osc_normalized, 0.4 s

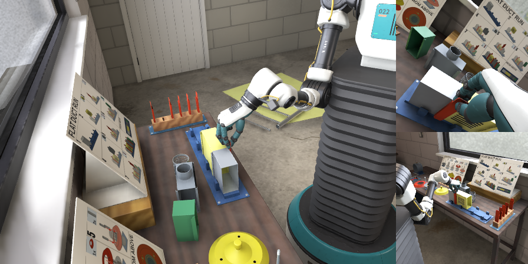R 557 -286 919, 14 -5 -99, 79 -60 15, 0, tips 14 42 123, 24 51 125, 6 52 124, -10 43 56, -22 42 50. Base. Camera 1207 197 1521, -60 -57 -56, -63 77 -10

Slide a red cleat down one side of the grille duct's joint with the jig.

[0.006, -0.001, 0.047, 0.000, 0.000, 0.000, 0.99, -0.039, -0.233, 0.130, 0.032, 0.128, 0.059, 0.009, 0.117, 0.059, 0.000, 0.000, 0.000, 0.000, 0.000, 0.000, 0.000, 0.000, 0.000]
